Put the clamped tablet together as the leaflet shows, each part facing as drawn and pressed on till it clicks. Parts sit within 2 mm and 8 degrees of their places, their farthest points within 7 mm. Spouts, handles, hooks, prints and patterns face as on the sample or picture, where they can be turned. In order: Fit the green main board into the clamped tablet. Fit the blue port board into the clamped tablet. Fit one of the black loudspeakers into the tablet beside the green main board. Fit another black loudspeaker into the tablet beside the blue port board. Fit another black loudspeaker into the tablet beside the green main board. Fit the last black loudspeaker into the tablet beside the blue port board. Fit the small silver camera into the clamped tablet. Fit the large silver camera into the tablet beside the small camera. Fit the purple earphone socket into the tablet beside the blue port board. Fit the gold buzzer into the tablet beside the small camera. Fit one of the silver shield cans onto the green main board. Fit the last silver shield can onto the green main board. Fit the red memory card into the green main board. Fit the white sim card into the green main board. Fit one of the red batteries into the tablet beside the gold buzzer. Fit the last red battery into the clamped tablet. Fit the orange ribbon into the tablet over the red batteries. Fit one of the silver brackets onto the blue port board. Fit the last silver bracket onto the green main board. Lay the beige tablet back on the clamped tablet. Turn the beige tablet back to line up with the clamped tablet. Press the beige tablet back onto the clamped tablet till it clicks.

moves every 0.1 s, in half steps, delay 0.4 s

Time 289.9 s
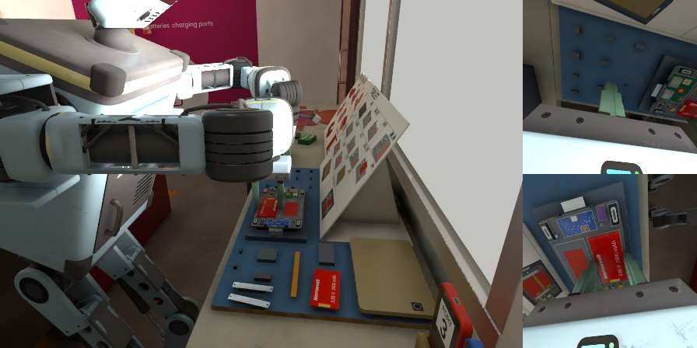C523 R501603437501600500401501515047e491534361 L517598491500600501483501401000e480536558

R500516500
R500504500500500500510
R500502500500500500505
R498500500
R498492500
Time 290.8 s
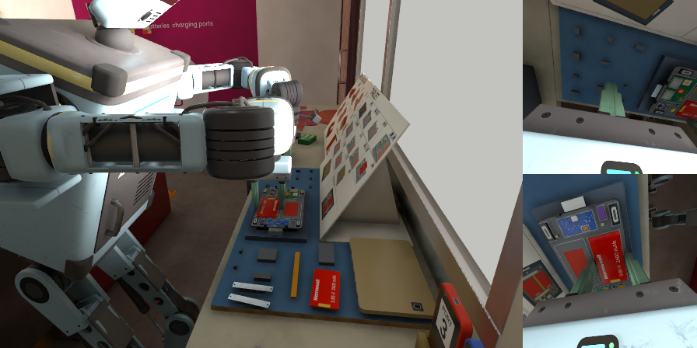C523 R501603437501600500401501516052e492534361 L517598491500600501483501401000e480536558

R535482399500440500540
R541492384500432502535
R543500382500430502500
R541508382500432500500
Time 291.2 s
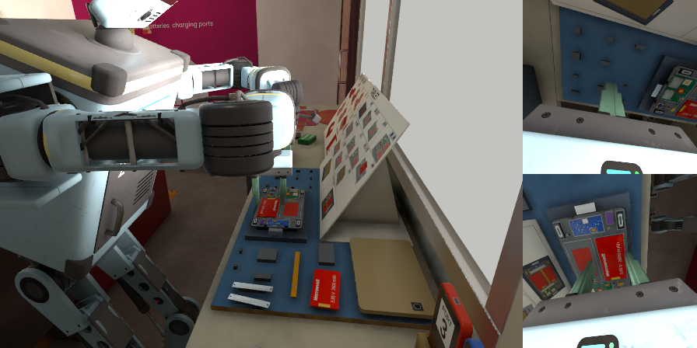C523 R502599435501600500400501509052e491531358 L517598491500600501483501401000e480536558

R541514384500432500500
R541518384498430500500e462504429
R541522386498430500500e462504439
R538524396500432500500e466508448
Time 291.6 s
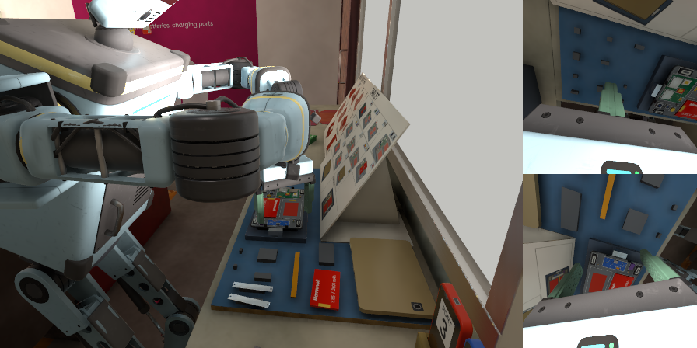C523 R511596410500600500409500459104e486530337 L517598491500600501483501401000e480536558

R532526411500436500500
R521526438500450500500
R514520467498468500500
R506512487498486500500
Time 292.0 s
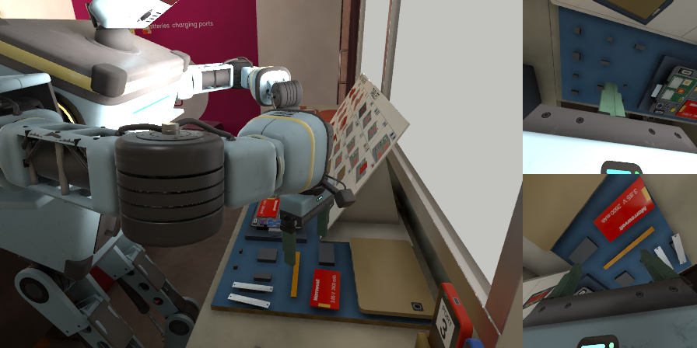C523 R521599384500600500441500419104e477532321 L517598491500600501483501401000e480536558

hold
hold
hold
R500508502
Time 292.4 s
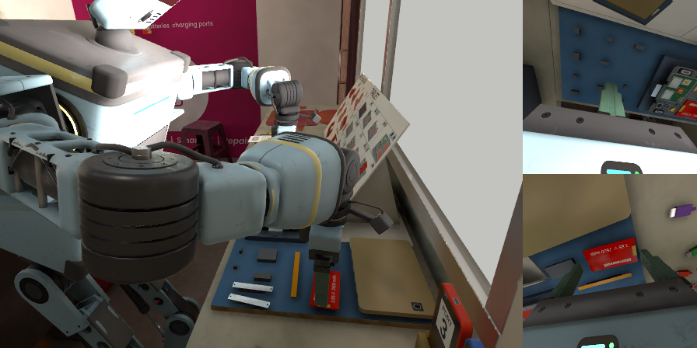C523 R526604370500600500475500403104e473534315 L517598491500600501483501401000e480536558

R500514502
R500514500
R500510500
hold
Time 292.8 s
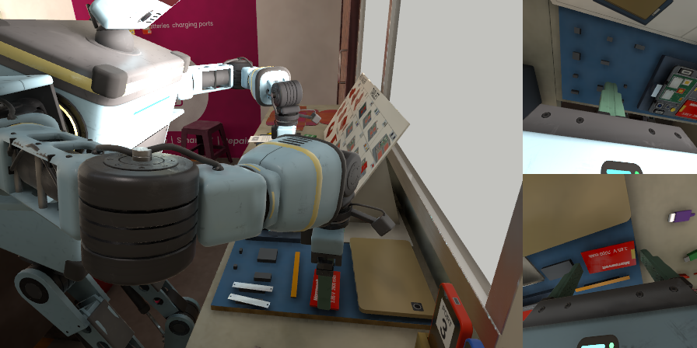C523 R526605370500600499476499403104e473534315 L517598491500600501483501401000e480536558

hold
hold
R500500500500500500481
hold
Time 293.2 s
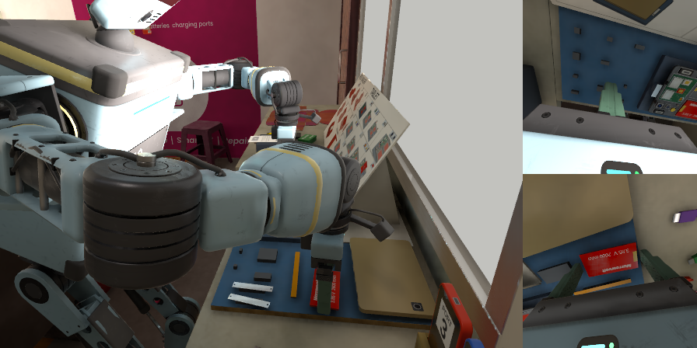C523 R526607370500600499476499403104e473536315 L517598491500600501483501401000e480536558

hold
hold
R500496500
R500490500
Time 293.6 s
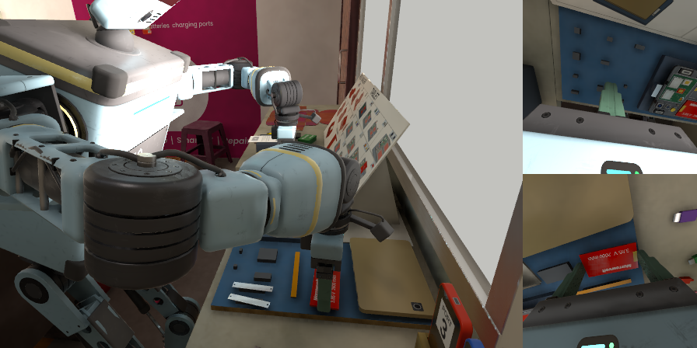C523 R526608370500600499476499403094e473536315 L517598491500600501483501401000e480536558

R500482502500506500500
R495480508500518500500
R492480521500538500500
R490478539500560500500
R488478551500570500500
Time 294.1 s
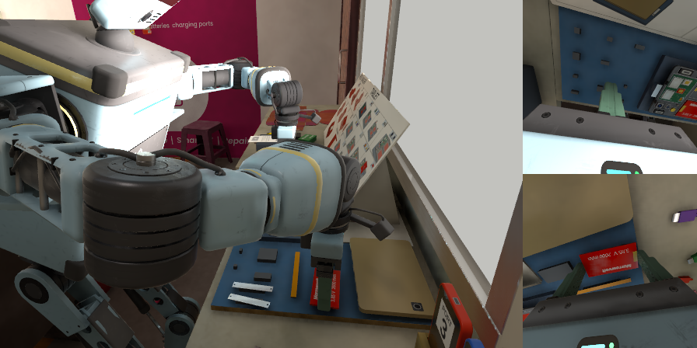C523 R526607370500600499476499403093e473535315 L517598491500600501483501401000e480536558

R488484557500574500500e521486528
R487488559500576500500
R489490559500574500500
R489492559500574500500
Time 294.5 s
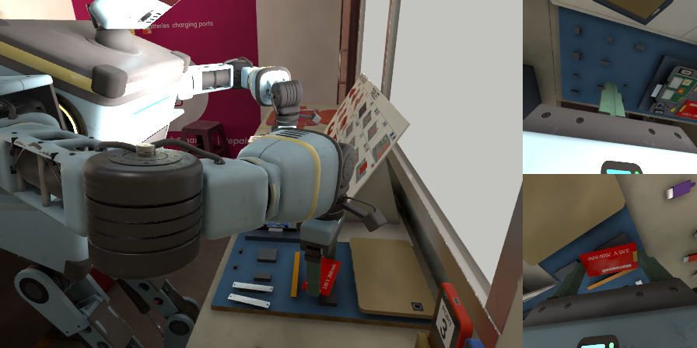C523 R525603373500600499456500410093e474534317 L517598491500600501483501401000e480536558

R489492559500576500500
R489492559500576500500
R489494559500574498500
R491496559500574498500
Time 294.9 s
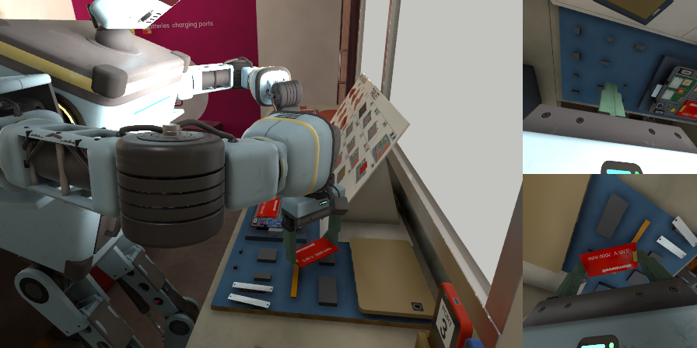C523 R522599387500600499412500453093e479532324 L517598491500600501483501401000e480536558

R491496559502576500500e519494544
R491498559502576500500
R491498559500576500500
R491500559500574500500
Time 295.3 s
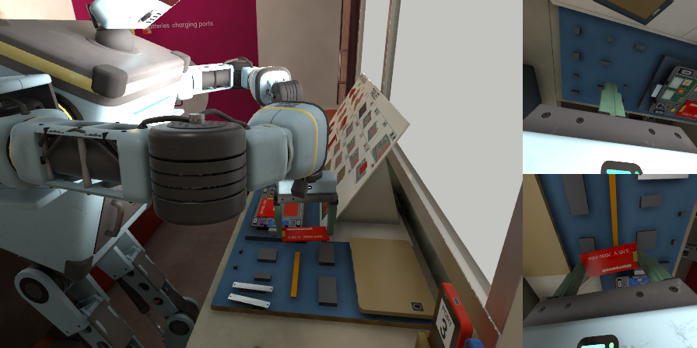C523 R519597400501600499400501508093e484531332 L517598491500600501483501401000e480536558

R491500559500574500500
R493502560500576500500
R493504560500576500500
R494508558500574500500
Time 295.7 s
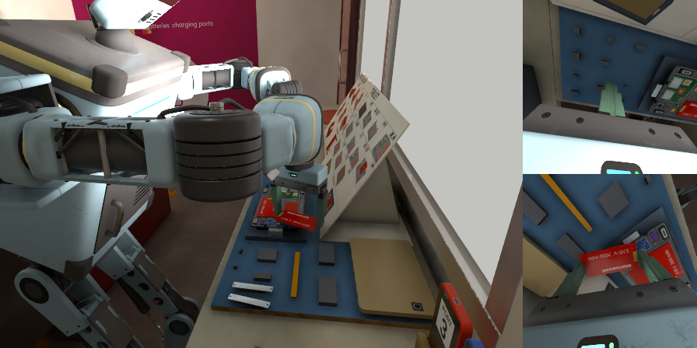C523 R517597413501600500420501560093e488531342 L517598491500600501483501401000e480536558

R496512550500574498500
R502514536500564498500
R504514521500544500500
R503510508500524500500
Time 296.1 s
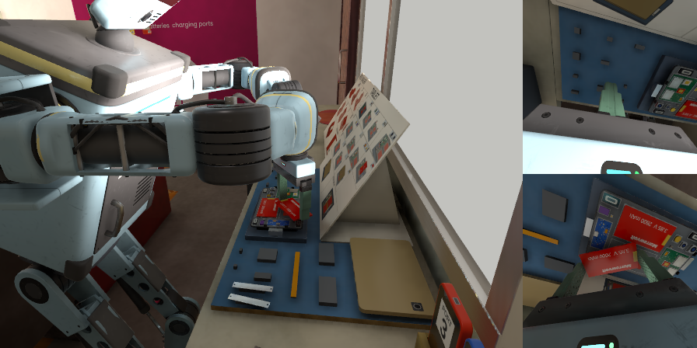C523 R515597426500600500465501594093e491532354 L517598491500600501483501401000e480536558

R502506500500510500500
hold
hold
hold
